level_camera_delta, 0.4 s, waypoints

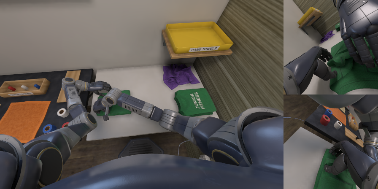R -256 653 239, -1 100 0, -100 -1 7, 47, tips 15 16 124, 21 78 125, 4 78 125, -13 78 121, -28 80 109. L -258 652 382, 38 92 4, -89 38 -27, 48, tips 15 -15 124, 21 -78 125, 4 -78 125, -13 -78 122, -28 -80 109. Base. Head -6 60. Camera 1496, 0 87 50, 100 0 0

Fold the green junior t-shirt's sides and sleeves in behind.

R434507500497501525501t500499500i500500500m500500500r500499500l500500500 L441507488495500540499t500500500i500500500m501499500r500500500l500500500 B500500500
